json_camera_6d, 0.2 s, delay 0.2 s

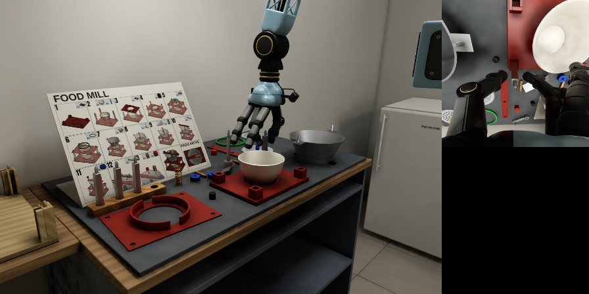R 140 -28 1041, -3 97 26, -73 15 -66, 31, tips 0 -28 175, 30 110 168, 0 26 178, -30 110 168. Base. Camera 393, 0 -96 -29
{"arm": {"position": [0.140, -0.028, 1.041], "rotation": [0.681, 0.207, -0.702, -0.732, 0.154, -0.664], "gripper": 0.031, "thumb": [0.000, -0.028, 0.175], "index": [0.030, 0.110, 0.168], "middle": [0.000, 0.026, 0.178], "ring": [-0.030, 0.110, 0.168]}, "base": [0.000, 0.000, 0.000]}

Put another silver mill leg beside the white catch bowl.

{"arm": {"position": [0.140, -0.039, 1.038], "rotation": [0.681, 0.207, -0.702, -0.732, 0.154, -0.664], "gripper": 0.032, "thumb": [0.000, -0.029, 0.176], "index": [0.030, 0.124, 0.157], "middle": [0.000, 0.027, 0.177], "ring": [-0.030, 0.124, 0.157]}, "base": [0.000, 0.000, 0.000]}
